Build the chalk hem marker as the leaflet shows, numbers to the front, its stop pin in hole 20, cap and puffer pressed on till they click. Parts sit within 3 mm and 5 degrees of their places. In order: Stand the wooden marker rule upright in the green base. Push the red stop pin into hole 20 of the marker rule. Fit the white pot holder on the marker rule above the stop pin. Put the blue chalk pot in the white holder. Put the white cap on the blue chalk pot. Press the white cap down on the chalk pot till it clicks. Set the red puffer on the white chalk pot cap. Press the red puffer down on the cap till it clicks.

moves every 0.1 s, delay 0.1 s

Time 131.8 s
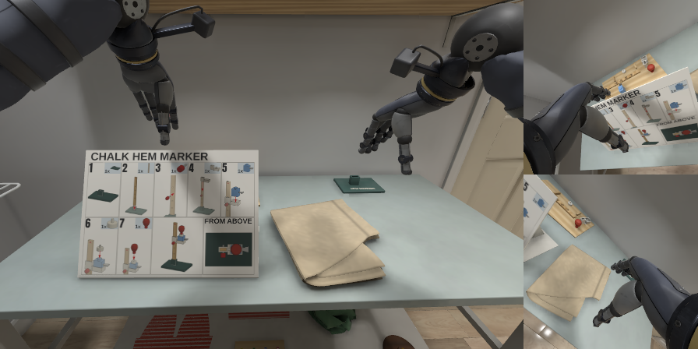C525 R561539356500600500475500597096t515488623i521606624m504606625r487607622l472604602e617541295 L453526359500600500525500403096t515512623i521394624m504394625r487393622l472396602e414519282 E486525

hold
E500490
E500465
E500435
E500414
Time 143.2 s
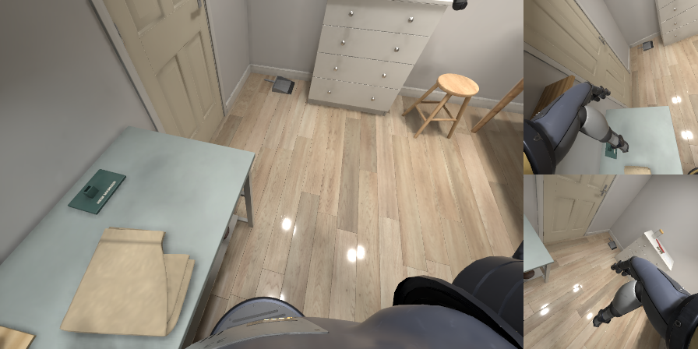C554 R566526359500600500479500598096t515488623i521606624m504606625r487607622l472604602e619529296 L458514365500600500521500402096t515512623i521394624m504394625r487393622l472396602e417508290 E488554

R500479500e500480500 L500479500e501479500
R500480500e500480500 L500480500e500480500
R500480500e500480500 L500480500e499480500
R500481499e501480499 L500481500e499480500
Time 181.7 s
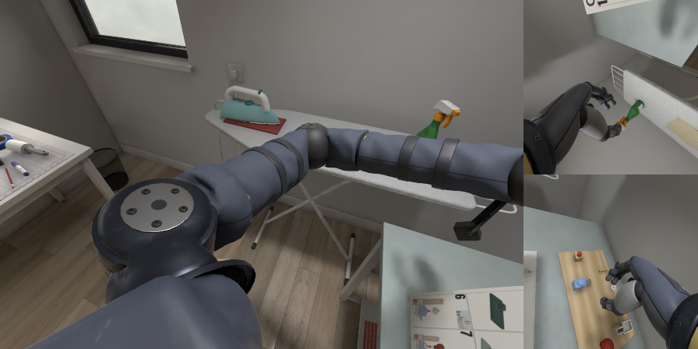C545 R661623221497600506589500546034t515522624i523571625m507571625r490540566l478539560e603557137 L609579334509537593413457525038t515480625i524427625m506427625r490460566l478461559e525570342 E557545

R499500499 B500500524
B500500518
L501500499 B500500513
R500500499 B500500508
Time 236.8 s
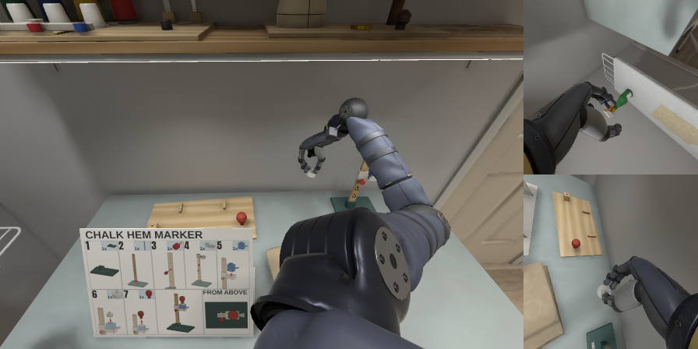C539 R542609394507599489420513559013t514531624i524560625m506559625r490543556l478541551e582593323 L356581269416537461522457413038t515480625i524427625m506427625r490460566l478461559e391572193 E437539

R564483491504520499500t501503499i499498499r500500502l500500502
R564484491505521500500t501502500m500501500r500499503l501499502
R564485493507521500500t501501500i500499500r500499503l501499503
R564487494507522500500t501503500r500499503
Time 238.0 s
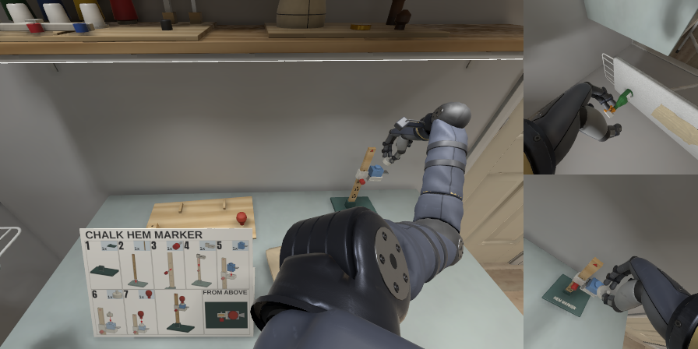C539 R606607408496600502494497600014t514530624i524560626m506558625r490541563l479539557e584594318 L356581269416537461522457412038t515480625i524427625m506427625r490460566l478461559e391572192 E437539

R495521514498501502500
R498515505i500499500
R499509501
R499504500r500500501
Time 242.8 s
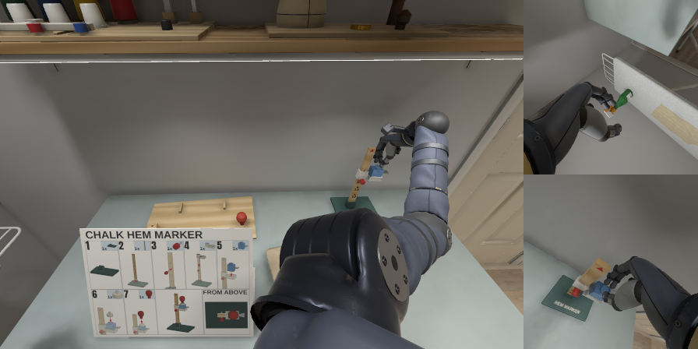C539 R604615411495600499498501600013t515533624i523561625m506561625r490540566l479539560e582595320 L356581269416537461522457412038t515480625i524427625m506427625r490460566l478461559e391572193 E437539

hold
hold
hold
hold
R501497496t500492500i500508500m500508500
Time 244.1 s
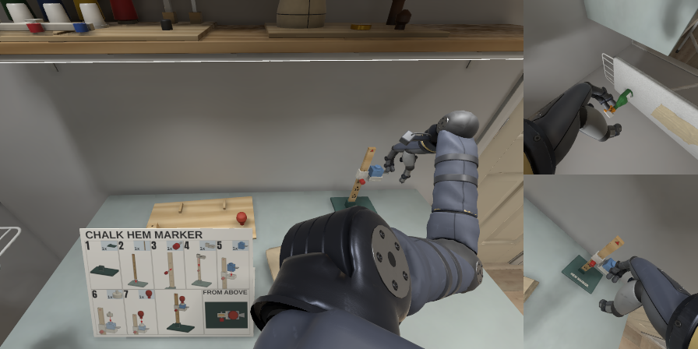C539 R606609385505599490483511598045t515517625i523576625m507577625r490540566l479539560e588599303 L356581269416537461522457413038t515480625i524427625m506427625r490460566l478461559e391572193 E437539

R497498446492488494500
R498498455493490495500
R498499466494492497500
R499499478496495498500
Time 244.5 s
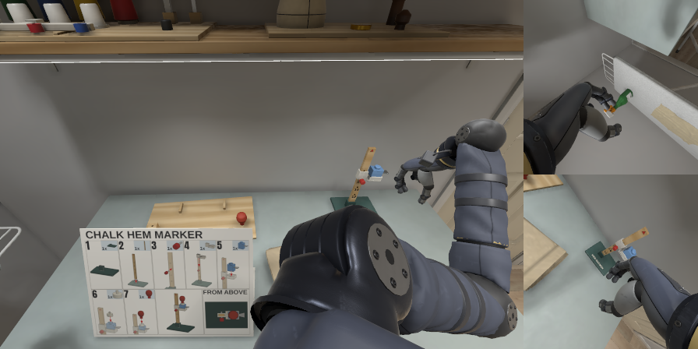C539 R605608362517597482468522592045t515517625i523576625m507577625r490540566l479539560e590600288 L356581269416537461522457412038t515480625i524427625m506427625r490460566l478461559e391572193 E437539

R499500487497497499500
R500500494
hold
R500500500500500500500
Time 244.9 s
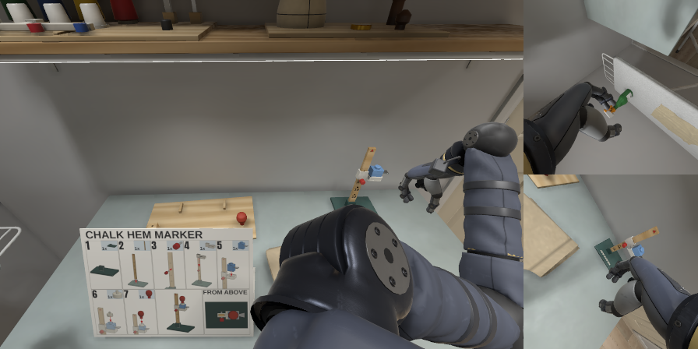C539 R605608355520596479464527589045t515517625i523576625m507577625r490540566l479539560e591600283 L356581269416537461522457412038t515480625i524427625m506427625r490460566l478461559e391572193 E437539

hold
E498502
E485519
E463548
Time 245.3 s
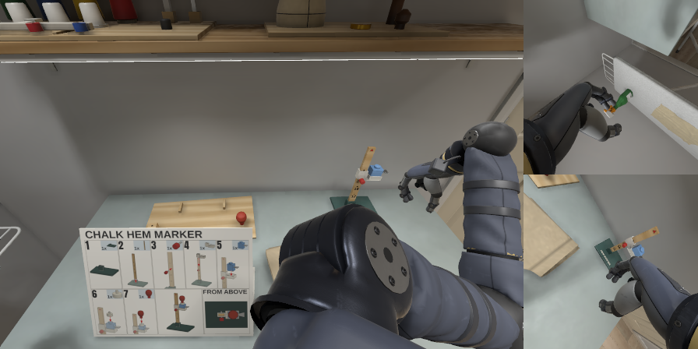C539 R604608355521596479463527589045t515517625i523576625m507577625r490540566l479539560e590600284 L356581268416537460522457413038t515480625i524427625m506427625r490460566l478461559e392572192 E437539

E440579
E425597
E427595
E445572
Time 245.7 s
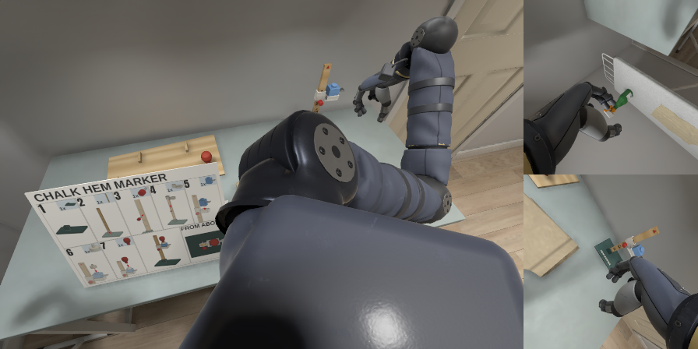C557 R570601381525596485443527577045t515517625i523576625m507577625r490540566l479539560e574594308 L351575236428537441543457421038t515480625i524427625m506427625r490460566l478461559e404565171 E423558

hold
hold
hold
hold
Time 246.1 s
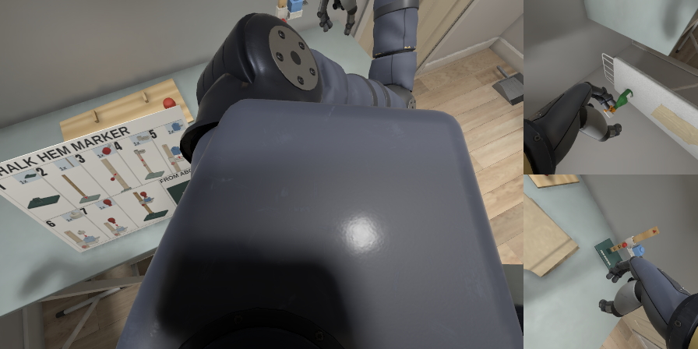C568 R548598393527596489432527568045t515517625i523576625m507577625r490540566l479539560e562591321 L352572218437537431554457428038t515480625i524427625m506427625r490460566l478461559e413562161 E414569

hold
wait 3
B500500498
B500500495
B500500492
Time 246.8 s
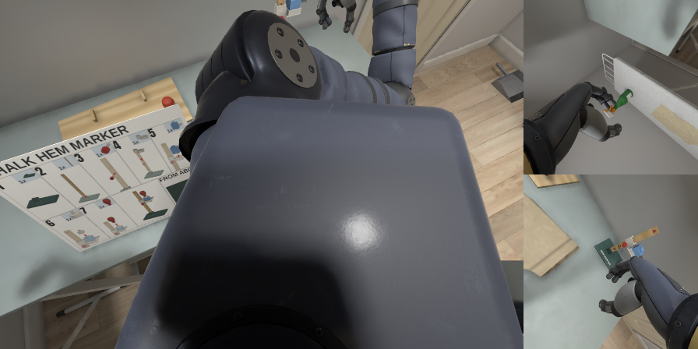C569 R548598393527596489432527568045t515517625i523576625m507577625r490540566l479539560e562590322 L352572218437537431554457428038t515480625i524427625m506427625r490460566l478461559e414562161 E414569

B500500489
B500500487
B499500484
B499500482
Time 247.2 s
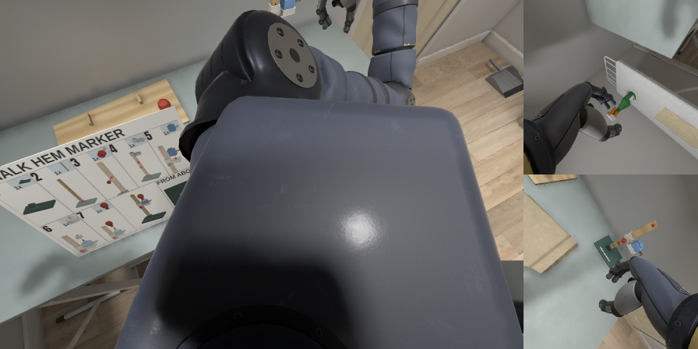C569 R548598393527596489432527568045t515517625i523576625m507577625r490540566l479539560e562590322 L352572218437537431554457428038t515480625i524427625m506427625r490460566l478461559e414562160 E414569

B499500481
B500500481
B500500481
B499500482
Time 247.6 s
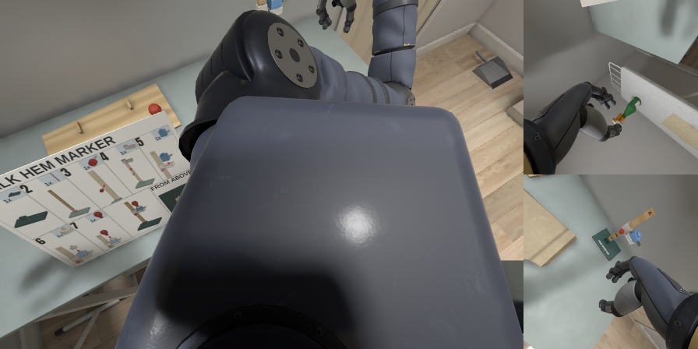C569 R548598393527596489432527568045t515517625i523576625m507577625r490540566l479539560e562590322 L352572218437537431554457428038t515480625i524427625m506427625r490460566l478461559e414562161 E414569

B499500482
B500500483
B501500486
B501500491
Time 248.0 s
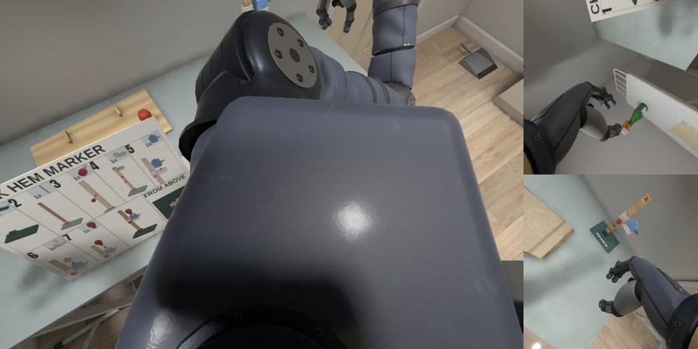C569 R547598393527596489432527568045t515517625i523576625m507577625r490540566l479539560e561590322 L352571218437537431554457428038t515480625i524427625m506427625r490460566l478461559e414562160 E414569

B501500493
B501500495
B500500496
hold
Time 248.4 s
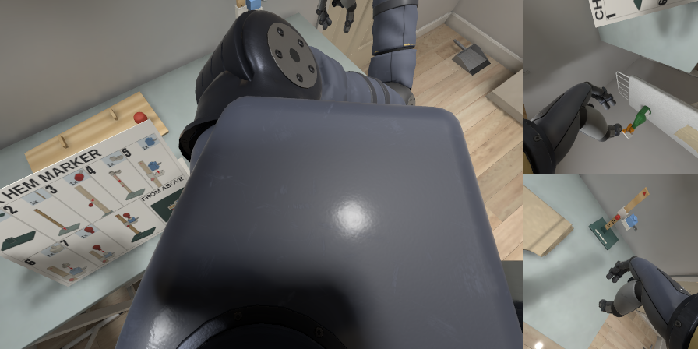C569 R548598393527596489432527568045t515517625i523576625m507577625r490540566l479539560e562590322 L352572218437537431554457428038t515480625i524427625m506427625r490460566l478461559e414562161 E414569

hold
B501500499
B501500497
B500500495
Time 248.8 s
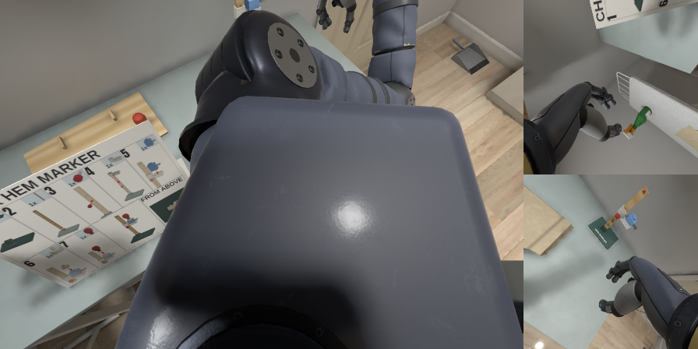C569 R548598393527596489432527568045t515517625i523576625m507577625r490540566l479539560e562590322 L352571218437537431554457428038t515480625i524427625m506427625r490460566l478461559e414562161 E414569

B500500494
B500500493
B500500491
B500500490
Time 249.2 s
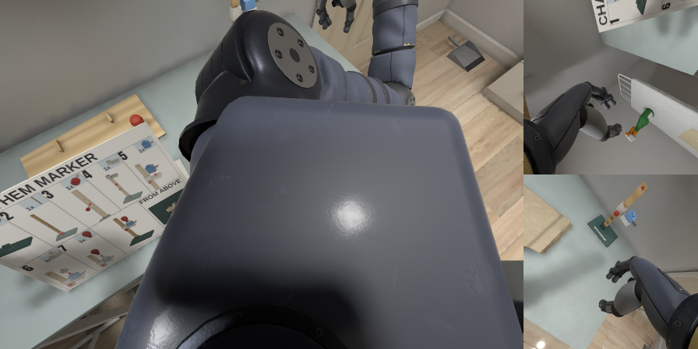C569 R548598393527596489432527568045t515517625i523576625m507577625r490540566l479539560e562590322 L352571218437537431554457428038t515480625i524427625m506427625r490460566l478461559e414562161 E414569

B500500489
B500500489
B500500487
B500500486
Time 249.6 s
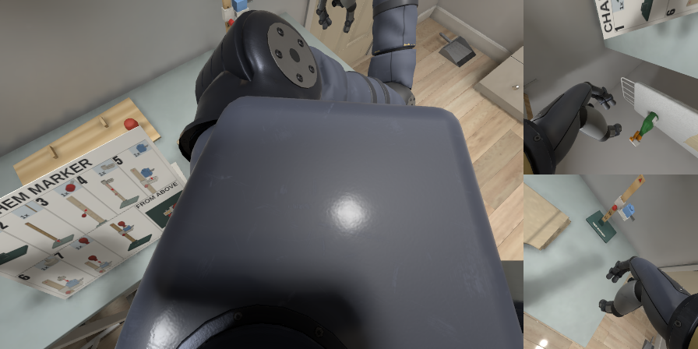C569 R548598393527596489432527568045t515517625i523576625m507577625r490540566l479539560e562590322 L352572218437537431554457428038t515480625i524427625m506427625r490460566l478461559e414562161 E414569

B500500485
B500500485
B500500484
B500500484
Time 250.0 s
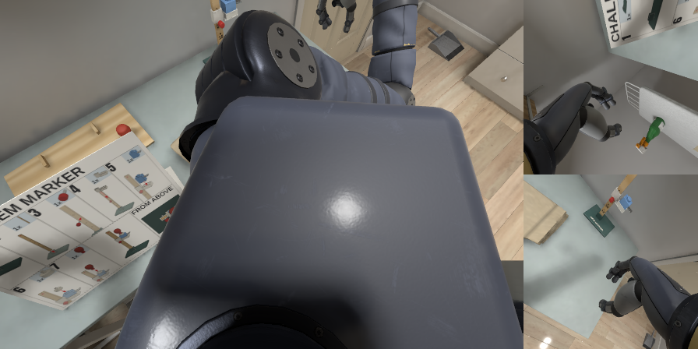C569 R548598393527596489432527568045t515517625i523576625m507577625r490540566l479539560e562590322 L352572218437537431554457428038t515480625i524427625m506427625r490460566l478461559e414562160 E414569

B500500483
B500500483
B500500482
B500500482
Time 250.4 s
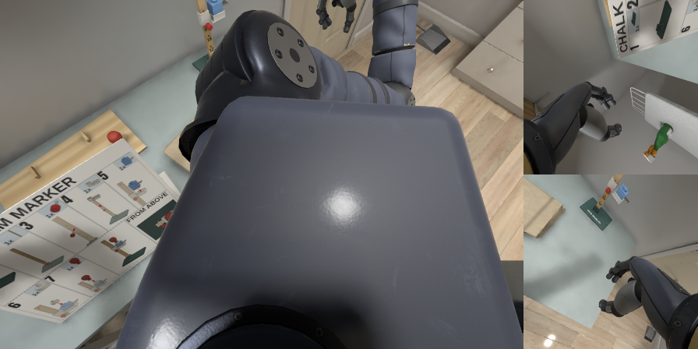C569 R548598393527596489432527568045t515517625i523576625m507577625r490540566l479539560e562590322 L352572218437537431554457428038t515480625i524427625m506427625r490460566l478461559e414562160 E414569

B500500482
B500500482
B500500482
B500500482
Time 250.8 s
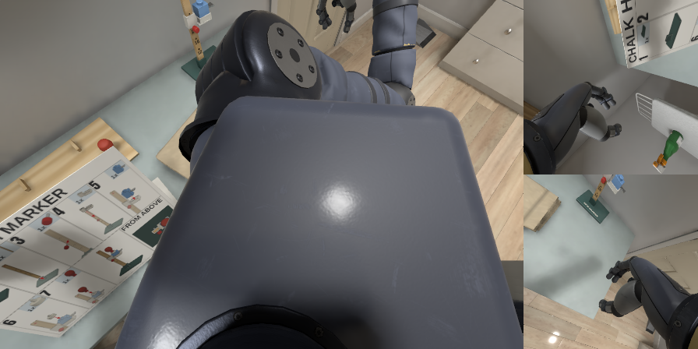C569 R548598393527596489432527568045t515517625i523576625m507577625r490540566l479539560e562590322 L352572218437537431554457428038t515480625i524427625m506427625r490460566l478461559e414562161 E414569

B500500483
B500500483
B500500484
B500500484
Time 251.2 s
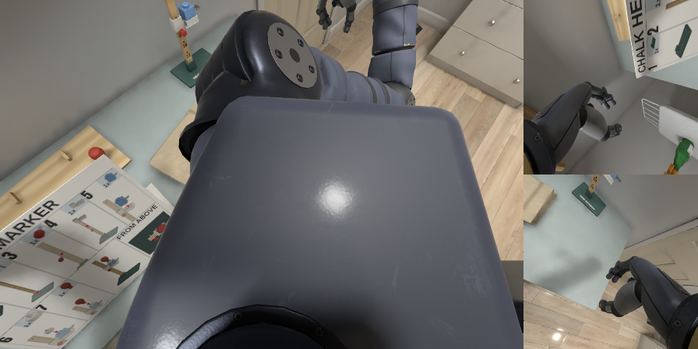C569 R548598393527596489432527568045t515517625i523576625m507577625r490540566l479539560e562590322 L352572218437537431554457428038t515480625i524427625m506427625r490460566l478461559e414562160 E414569

B500500485
B500500485
B500500487
B500500488
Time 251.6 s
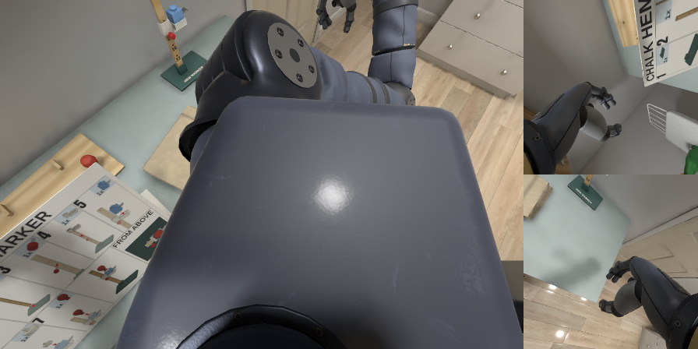C569 R548598393527596489432527568045t515517625i523576625m507577625r490540566l479539560e562590322 L352572218437537431554457428038t515480625i524427625m506427625r490460566l478461559e414562160 E414569

B500500489
B500500489
B500500490
B500500492
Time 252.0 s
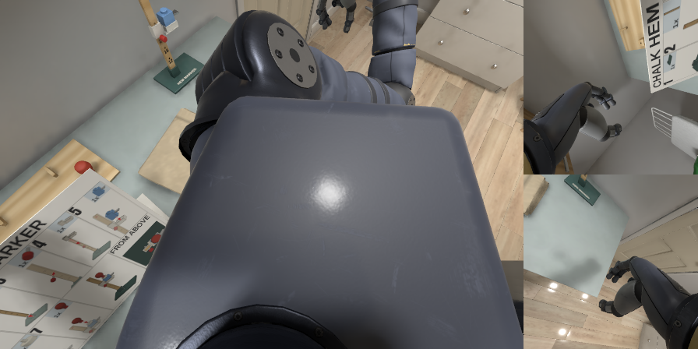C569 R548598393527596489432527568045t515517625i523576625m507577625r490540566l479539560e562590322 L352572218437537431554457428038t515480625i524427625m506427625r490460566l478461559e414562161 E414569

B500500493
B500500494
B500500496
B500500497
